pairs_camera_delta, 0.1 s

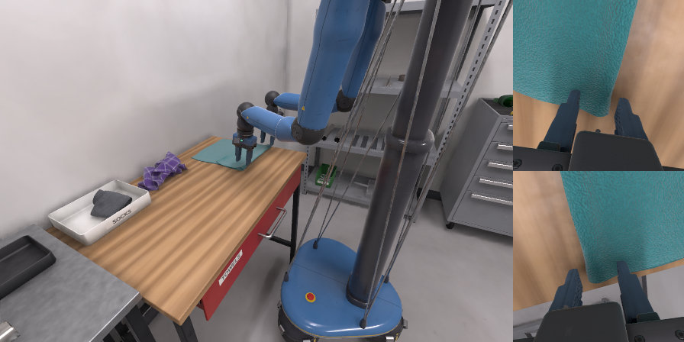R 56 -152 1205, -9 82 56, -86 -34 37, 43. L -59 -49 1034, -9 82 56, 86 34 -37, 43. Base. Camera 1361, -4 -86 -50

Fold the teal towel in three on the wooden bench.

R: position x=-1 y=+19 z=+12 rotation rx=-0.1 ry=+0.1 rz=-0.1 | L: position x=-2 y=+19 z=+14 rotation rx=+0.0 ry=+0.2 rz=-0.2
